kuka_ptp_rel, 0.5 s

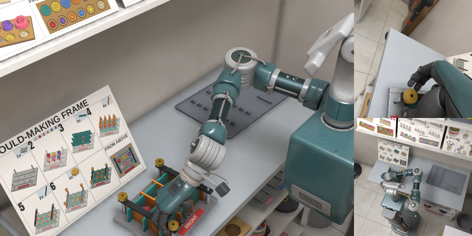R joints 96 -10 -99 107 62 -56 57, 300 303 92, 1 -2 -100, 34 94 -1, 38, tips 15 20 124, 24 73 125, 6 74 125, -10 40 64, -22 39 58. Torso joints 665. Base. Camera -220 868 1034, 53 -59 -61, -75 -66 -1

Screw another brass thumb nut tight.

PTP_REL {A1 -14.12, A2 0.24, A3 10.88, A4 -15.38, A5 31.98, A6 -6.78, A7 -76.37}
GRIP(38.7)
SET_ring({ring_x 0.0, ring_y 0.0, ring_z 2.4})
SET_little({little_x -0.1, little_y 0.4, little_z 1.1})
SET_torso({t1 2.8})
